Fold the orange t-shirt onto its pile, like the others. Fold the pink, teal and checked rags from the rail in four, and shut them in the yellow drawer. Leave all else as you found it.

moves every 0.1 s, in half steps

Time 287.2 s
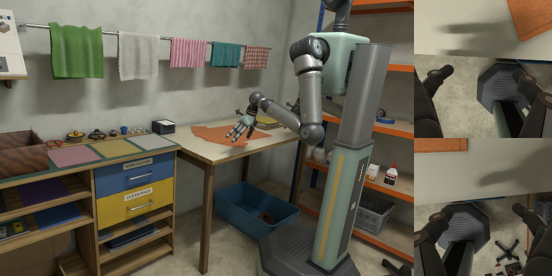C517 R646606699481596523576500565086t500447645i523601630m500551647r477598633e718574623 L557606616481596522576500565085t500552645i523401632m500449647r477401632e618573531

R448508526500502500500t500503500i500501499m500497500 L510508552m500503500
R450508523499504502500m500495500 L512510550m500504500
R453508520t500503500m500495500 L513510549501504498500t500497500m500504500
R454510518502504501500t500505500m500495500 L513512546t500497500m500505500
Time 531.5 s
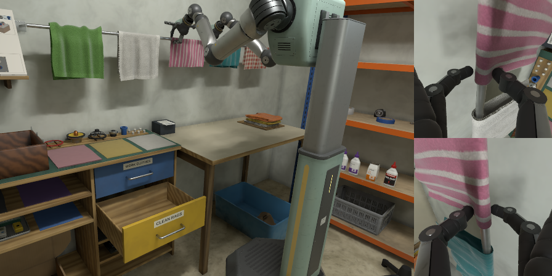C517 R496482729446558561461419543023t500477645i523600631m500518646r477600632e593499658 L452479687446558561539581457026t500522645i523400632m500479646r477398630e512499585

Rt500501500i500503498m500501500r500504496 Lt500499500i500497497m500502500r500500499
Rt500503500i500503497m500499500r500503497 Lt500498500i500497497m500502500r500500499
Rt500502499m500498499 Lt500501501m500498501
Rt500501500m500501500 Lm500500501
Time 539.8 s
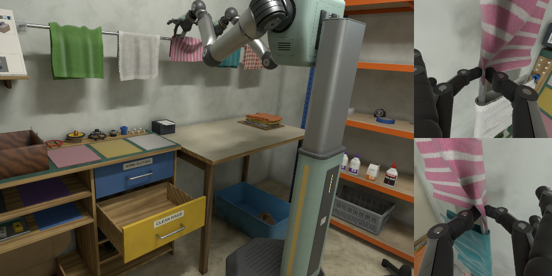C517 R502475722445556562463417542000t500489644i523578645m500507646r477578645e594503657 L456474682445556562537583458001t500511644i523412641m500492645r477422645e510501582

R516478482506500505500m500486493 L513480482504500504500
R515482484506500505500 L516482482506500505500
R515484484506500505500 L518484483506500505500
R516484482506500505500 L515486484506500505500
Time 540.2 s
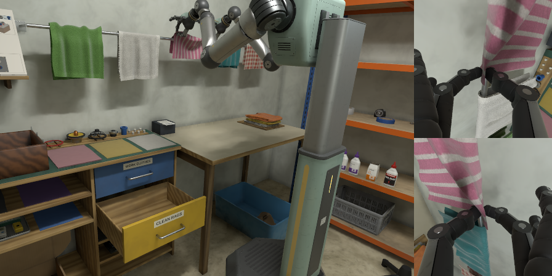C517 R505471719443550565467413538000t500489644i523578645m500507646r477578645e597505657 L459469678442551564534586462001t500511644i523412641m500492645r477422645e508503579

R516484482506500505500 L516486482506502505500
R516488482506500505500 L516488479506502505500
R517490481506500505500 L516490479506500505500
R517492481504500504500 L517490481506500505500
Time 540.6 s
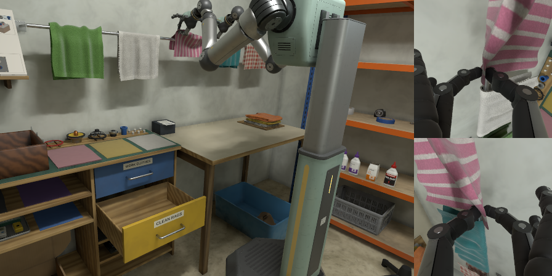C517 R508468716441546567470411534000t500489644i523578645m500507646r477578645e600508657 L462467675441546567530589466001t500511644i523412641m500492646r477422645e506506576

R516492479504500504500 L517492481504500504500
R519492479506500505500 L516492479504500504500
R519494479506500505500 L519492479506500505500
R520494478506500505500 L520494478506500505500
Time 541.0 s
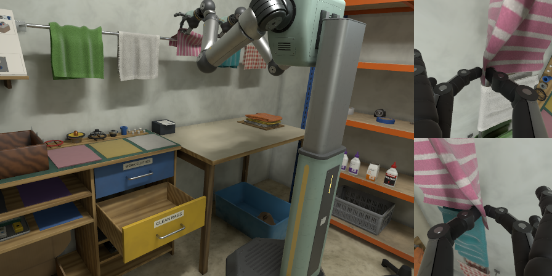C517 R511467711439540569474408530000t500489644i523578645m500507646r477578645e604511658 L466466671439540569527591470001t500511644i523412641m500492646r477422645e504508571

R520492478507500504500 L520494478506500505500
R519494479506500505500 L520494478504500504500
R519496479504500504500 L520496478504500504500
R517496478504500504500 L519496479506500505500
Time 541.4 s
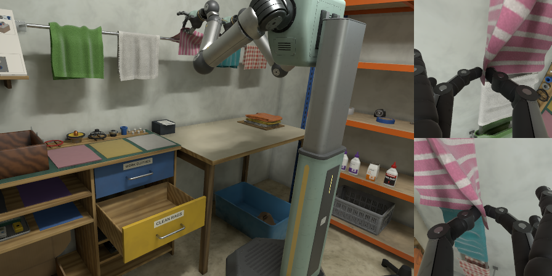C517 R515466707438535570477406526000t500489644i523578645m500507646r477578645e610513659 L470465667438535570523593473001t500511644i523412641m500492646r477422645e500509566

R517496478506500505500 L517498478506500505500
R517498478504500504500 L517498478504500504500
R517502481503500503500 L517500481
R517504481 L519502482501500501500
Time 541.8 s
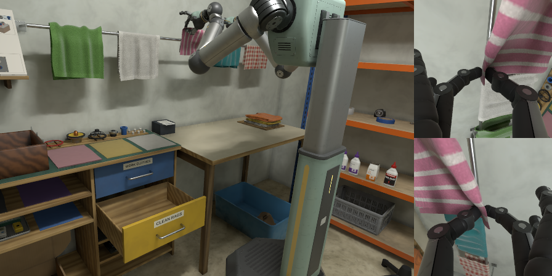C517 R518466703437531571479405523000t500489644i523578645m500507646r477578645e616515661 L473465663437531571521595476001t500511644i523412641m500492646r477422645e495508560

R517506481501500501500 L517504481501500501500
R516508482503500503500 L517508481501500501500
R516510482 L517510481501500501500
R516510482501500501500 L516512482503500503500
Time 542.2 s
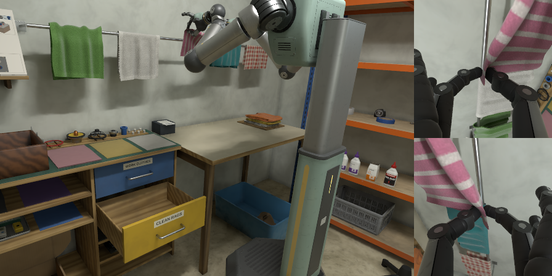C517 R522468699437529572481404522000t500489644i523578645m500507646r477578645e622515662 L477467659437530571520595478001t500511644i523412641m500492646r477422645e491506555

R516514482501500501500 L516514482
R515516481503500503500 L516514482501500501500
R513514482 L515514484501500501500
R511512488 L514514488
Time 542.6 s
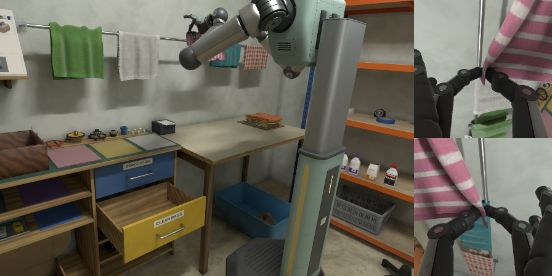C517 R525472696436527572482404520000t500489644i523578645m500507646r477578645e630514666 L479470655436528572518596479001t500511644i523412641m500492646r477422645e486503548

R509510490 L509510490
R507506493 L507506493
L505502494
R500500497 L503498497501500501500
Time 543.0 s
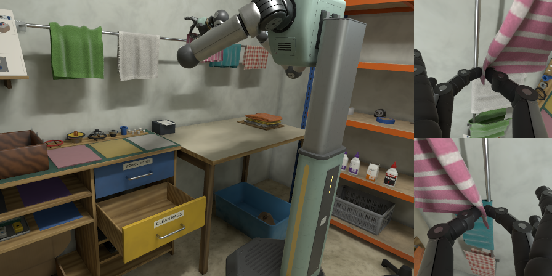C517 R526473695436527572482404520000t500489644i523578645m500507646r477578645e632514666 L480472654436528572518596479001t500511644i523412641m500492646r477422645e484502546

hold
R501498499501500501500
L504500498
R504510498500500500500 L505512497499500499500
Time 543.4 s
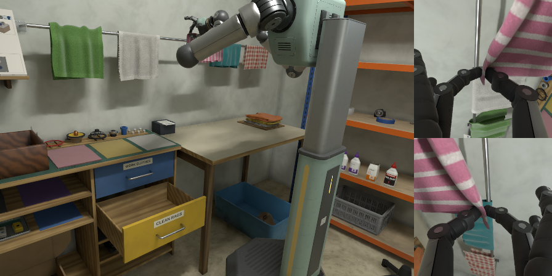C517 R526474695436527572482404520000t500489644i523578645m500507646r477578645e633513667 L480472654436527572518596480001t500511644i523412641m500492646r477422645e484501546

R504526498499500499500 L503526497
R503540500497500497500 L501542496497500497500
R503552500497500495500 L500552494496500496500
R503558500497500495500 L500558494496500496500
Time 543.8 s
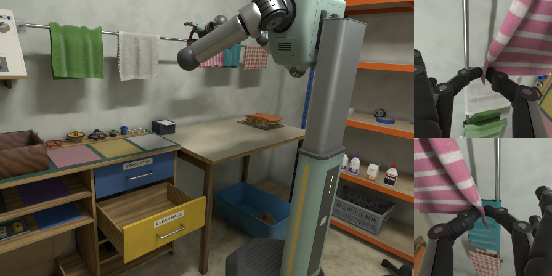C517 R526482695437529572480404522000t500489644i523578645m500507646r477578645e638512668 L480481654437530571520595477001t500511644i523412641m500492646r477422645e485505543

R503560500496500496500 L500560494497500497500
R503558500 L501558496497500497500
R503560500497498497500 L501560496497500497500
R503554500497498497500 L501556496497500497500e523534489
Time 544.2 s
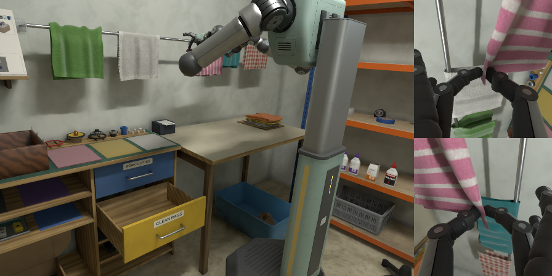C517 R527494696438532571478405524000t500489644i523578645m500507646r477578645e646508672 L480493654437533571522594475001t500511644i523412641m500492646r477422645e487510538

R500552497496500496500 L501550496497500497500
R501540499497500497500 L501540496497500497500
R501530499 L501530496
R503518497 L503516497
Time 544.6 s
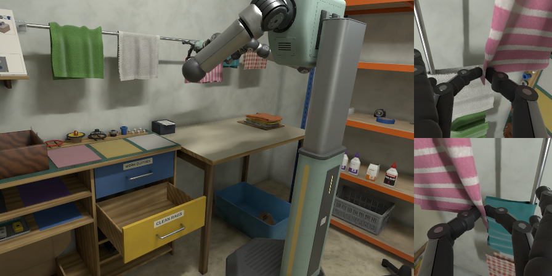C517 R527505696438535570476406526000t500489644i523578645m500507646r477578645e649506673 L479504653438536570524593473001t500511644i523412641m500492646r477422645e491516536

L503506497
hold
L503498497
R500498497
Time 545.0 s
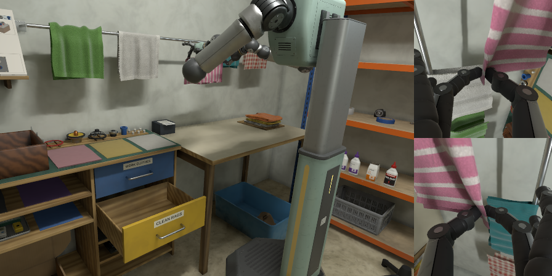C517 R528506696438535570476406526000t500489644i523578645m500507646r477578645e649505673 L479505653438536570524593473001t500511644i523412641m500492646r477422645e491516535

hold
R500498497
R500498497
hold
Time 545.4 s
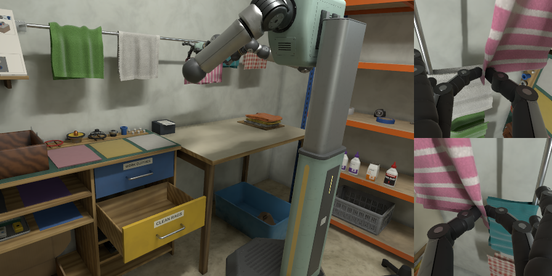C517 R527506696438535570476406526000t500489644i523578645m500507646r477578645e649505673 L479505653438536570524593473001t500511644i523412641m500492646r477422645e491516535

hold
B500499501
B496492506
B489479517
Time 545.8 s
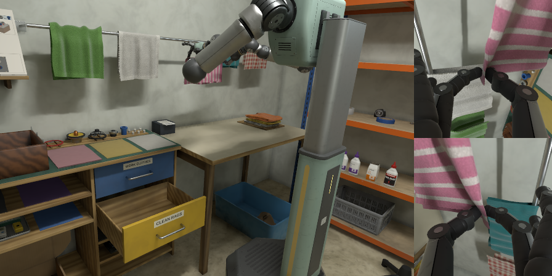C517 R527506696438536570476407526000t500489644i523578645m500507646r477578645e649505674 L479505653438536570524593473001t500511644i523412641m500492646r477422645e493516535

B482465529
B478456536
B476452538
B477454536
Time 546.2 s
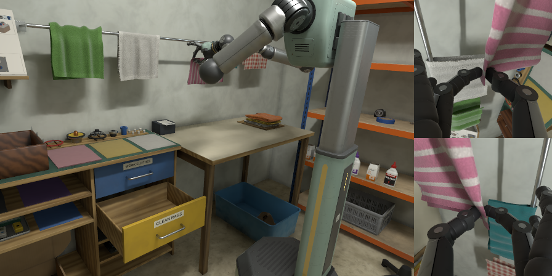C517 R532505692431535563474406523000t500489644i523578645m500507646r477578645e656505683 L489504644431536563526593476001t500511644i523412641m500492646r477422645e512515529

R494502500 B482463530
B488477520
B496491509
B497491510
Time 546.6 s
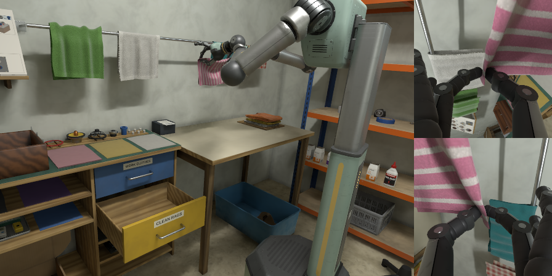C517 R536506691427535558472406522000t500489644i523578645m500507646r477578645e658505689 L496504641427536558528593477001t500511644i523412641m500492646r477422645e528517526

B494479521
B488463535
B485452544
B482445549
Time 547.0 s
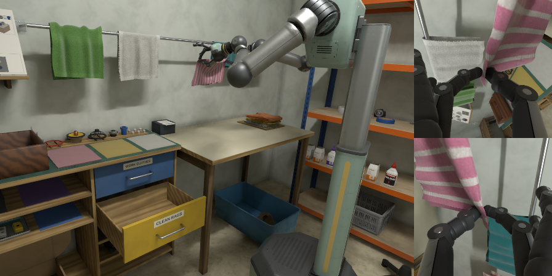C517 R532506687423536553470407519000t500489644i523578645m500507646r477578645e659505698 L496505633423536553530593480001t500511644i523412641m500492646r477422645e541515524

B482445550
B485451546
B489462536
B493475524
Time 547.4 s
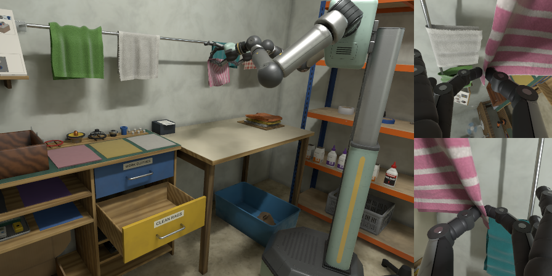C517 R537506687416535540468406515000t500489644i523578645m500507646r477578645e657505712 L510504628416536540532593484001t500511644i523412641m500492646r477422645e566516524

B497490511
hold
hold
hold
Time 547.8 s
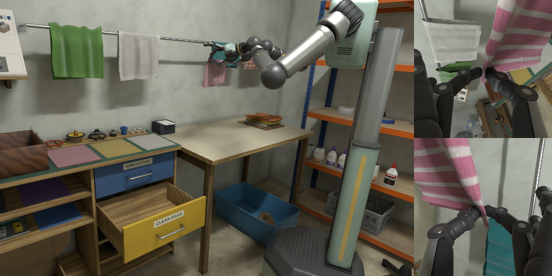C517 R535506684415535539467406514000t500489644i523578645m500507646r477578645e656505713 L509505626415536539533593485001t500511644i523412641m500492646r477422645e569516523

hold
hold
hold
hold
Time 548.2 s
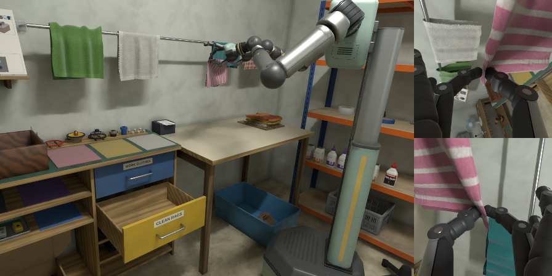C517 R536506685415535539468406514000t500489644i523578645m500507646r477578645e657505713 L510504626415536539532593485001t500511644i523412641m500492646r477422645e568516523

hold
hold
hold
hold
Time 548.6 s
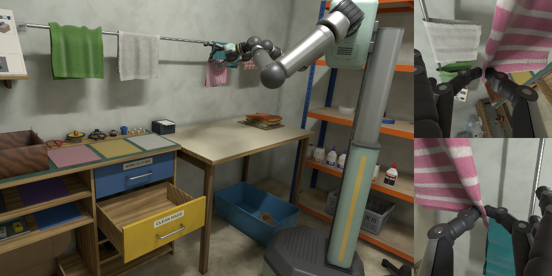C517 R536506685415535539468406514000t500489644i523578645m500507646r477578645e657505713 L509505626415536539533593485001t500511644i523412641m500492646r477422645e568516523

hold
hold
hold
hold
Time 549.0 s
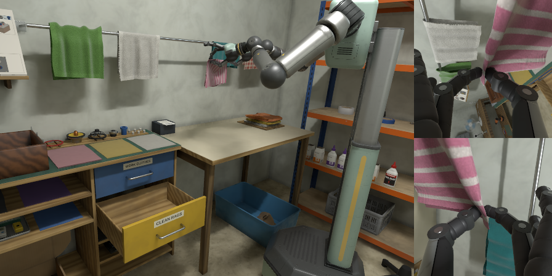C517 R536506685415535539468406514000t500489644i523578645m500507646r477578645e657505713 L510505626415536539533593485001t500511644i523412641m500492646r477422645e568516523

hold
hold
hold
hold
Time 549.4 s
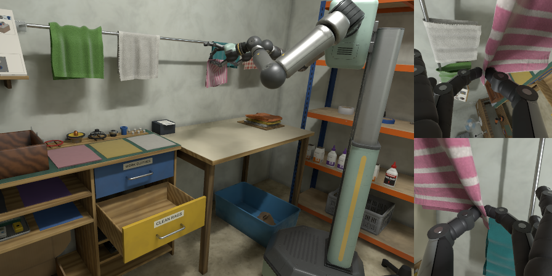C517 R536506685415535539468406514000t500489644i523578645m500507646r477578645e657505713 L510505626415536539533593485001t500511644i523412641m500492646r477422645e568516523

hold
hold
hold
R488512499499496498500 L503512497500496500500
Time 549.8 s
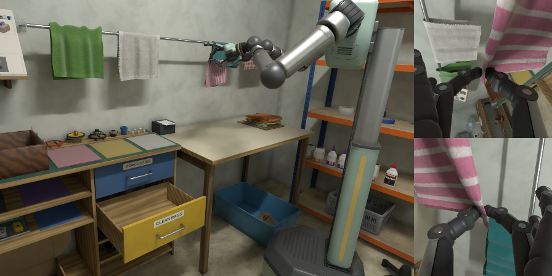C517 R536506685415535539468406514000t500489644i523578645m500507646r477578645e657505713 L510505626415536539533593485001t500511644i523412641m500492646r477422645e568516523

R474526501499492498500 L502526495499492498500
R463542501498490496500 L499538492500490496500
R455548503500488496500 L498548490499488494500
R454552501500486496500 L500552489498486495500
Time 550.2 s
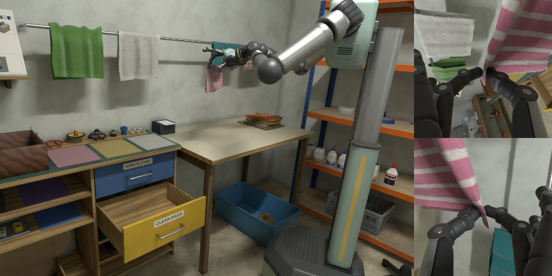C517 R528514685413538533464407512000t500489644i523578645m500507646r477578645e656511708 L509513625414539533536592487001t500511644i523412641m500492646r477422645e564511524

R457552502498486495500 L500552489498484496500
R461554500498486495500e485508485 L500552491500484496500
R461554500498484496500 L500554491499486494500
R463554501500484496500 L501556493498486495500e495496524
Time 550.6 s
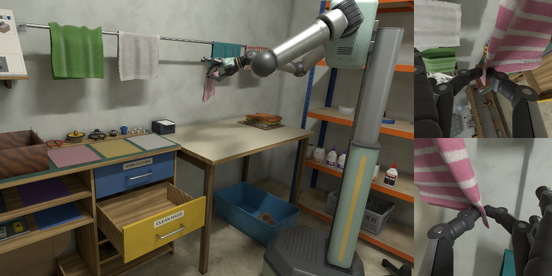C517 R518527685412542523459409509000t500489644i523578645m500507646r477578645e653514705 L508525623412542523541591491001t500511644i523412641m500492646r477422645e560505529

R468554501499486494500 L501556493498486495500e491490524
R471554500498486495500 L499552494500486496500e496498521
R472558502498486495500 L502558495499486494500e505510520
R476558500498486495500 L502558495499486494500
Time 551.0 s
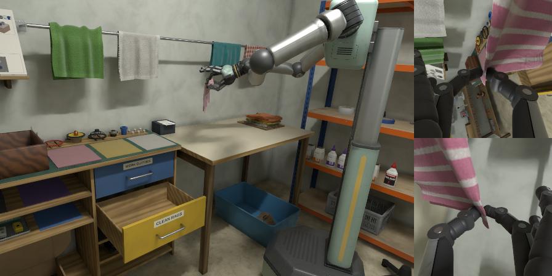C517 R511539686412546513455411505000t500489644i523578645m500507646r477578645e649515703 L507538621412545513545589495001t500511644i523412641m500492646r477422645e558503534

R480558500498486496500 L500556496498486495500
R485558500500486496500 L500560496498486495500
R487558499499486494500 L501558497500488496500
R489560500499490494500t500509496 L501560497500490496500
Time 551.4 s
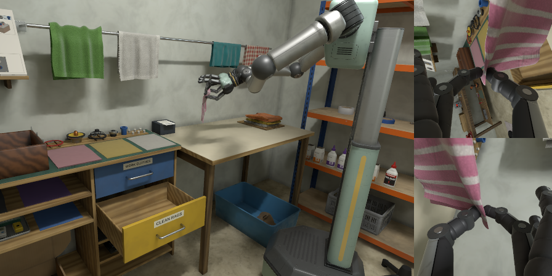C517 R507553686413549503451413501000t500489644i523578645m500507646r477578645e646515700 L506552621413549503549587498001t500511644i523412641m500492646r477422645e563510539

R492560497499494494500 L500560496499494494500
R496562495499496494500 L500562496499498494500
R497560497499500494500e476502480 L498562496499500494500
R497564499499500494500 L498566496501500493500
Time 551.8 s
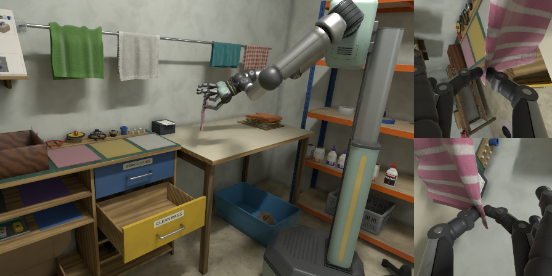C517 R505567686415553500447415500000t500489644i523578645m500507646r477578645e642517696 L505566621415553500553585499001t500511644i523412641m500492646r477422645e571520540

R496564500499500494500 L499564498501500493500
R499562498499500494500 L500560500500500496500
R499554498501500493500 L498552501500500496500
R501544497 L500542500500502496500
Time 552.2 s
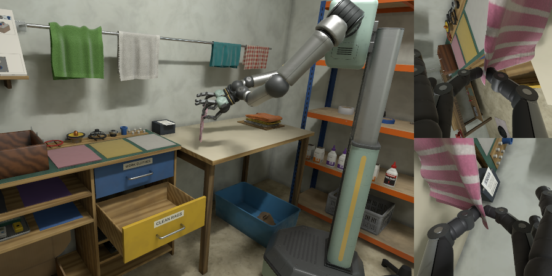C517 R504579686417556500444417500000t500489644i523578645m500507646r477578645e638518691 L504578621417556500556583500001t500511644i523412641m500492646r477422645e579527541

R501530497501500497500 L501532497500502496500
R504514498 L502514499
hold
L502496499
